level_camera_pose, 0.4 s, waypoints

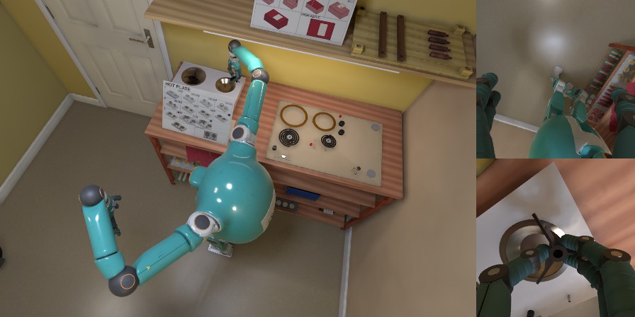R 21 1312 1270, 1 100 -1, 69 -2 -73, 11, tips 0 -14 145, 12 13 146, -12 14 147. L -455 1117 314, 0 100 0, -10 0 99, 126, tips 0 75 145, 12 -74 147, -12 -74 147. Base. Camera 2313, 3 89 46, 100 -3 0
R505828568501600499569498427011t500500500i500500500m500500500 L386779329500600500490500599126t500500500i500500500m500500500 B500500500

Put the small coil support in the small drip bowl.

R506828567501600499569499427000t500504499i500496498m500494498 L387779328500600500490500599126 B530509532
